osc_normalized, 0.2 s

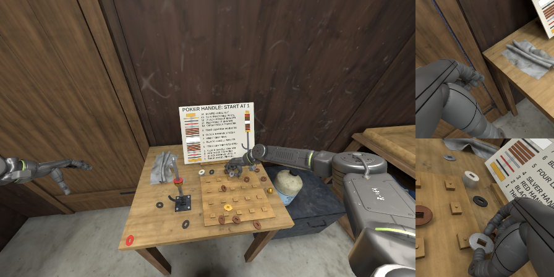R 550 -230 28, -16 21 -97, 73 68 2, 13, tips 14 21 91, 14 54 92, 5 37 56, -9 35 50, -18 34 46. L 521 370 202, -9 -33 -94, -97 26 0, 81, tips 13 10 103, 18 -89 104, 3 -90 105, -11 -90 102, -24 -88 86. Base. Camera 138 -17 621, 76 -16 -62, -21 -98 0

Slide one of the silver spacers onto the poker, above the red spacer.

[-0.012, 0.012, -0.004, 0.002, 0.015, 0.000, 0.77, 0.000, 0.000, 0.000, 0.000, 0.000, 0.000, 0.000, 0.000, 0.000, 0.000, 0.000, 0.000, 0.000, 0.000, 0.000, 0.000, 0.000, 0.000, 0.000, 0.000, 0.000, -1.00, 0.000, 0.000, 0.000, 0.000, 0.000, 0.000, 0.000, 0.000, 0.000, 0.000, 0.000, 0.000, 0.000, 0.000, 0.000, 0.000, 0.000, 0.000]
